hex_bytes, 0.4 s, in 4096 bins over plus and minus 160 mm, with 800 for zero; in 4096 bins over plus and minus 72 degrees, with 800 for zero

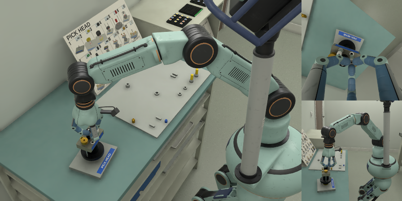R -195 863 706, 0 100 0, -52 0 -85, 7, tips 0 -12 132, 10 5 132, -10 5 132. Base. Camera 1041, 1 70 71, 100 -1 0

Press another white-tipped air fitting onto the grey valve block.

7FF806840800800800FFF800800800800800800800800800800800800
